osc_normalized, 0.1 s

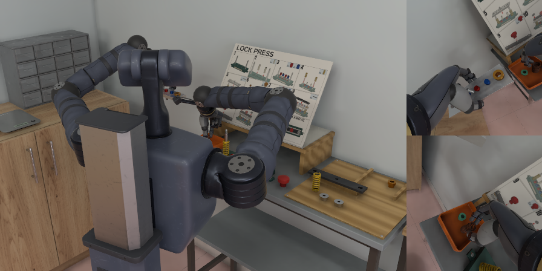R 578 126 862, 0 0 -100, 97 23 0, 24, tips 15 26 124, 24 65 125, 6 64 125, -10 43 56, -22 41 51. L 610 326 1000, 0 0 -100, -96 29 0, 49, tips 15 -14 125, 24 -79 126, 7 -79 125, -10 -42 56, -22 -42 51. Base. Camera -777 -562 1561, 81 42 -42, 46 -89 -1

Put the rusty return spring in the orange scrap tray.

[0.000, 0.000, 0.000, 0.000, 0.000, 0.000, 0.07, -0.001, 0.011, 0.000, 0.000, 0.000, 0.000, 0.000, 0.000, 0.000, 0.000, -0.006, 0.006, 0.000, -0.006, 0.000, 0.000, 0.000, 0.000, 0.000, 0.000, 0.000, 0.27, 0.000, 0.000, 0.000, 0.000, 0.000, 0.000, 0.000, 0.000, 0.000, 0.000, 0.000, 0.000, 0.000, 0.000, 0.000, 0.000, 0.000, 0.000]
